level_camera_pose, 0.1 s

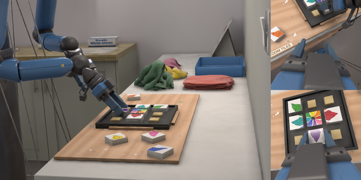R -72 411 1550, 65 75 -14, -21 0 -98, 53. L -196 361 1753, 44 72 -54, -77 0 -63, 70. Base. Camera 459, -1 22 98, 100 5 0
R482603637565575486479500402053 L451590688544572446423500437070 B500500500

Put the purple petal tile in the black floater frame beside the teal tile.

R482604637565575486479500402044
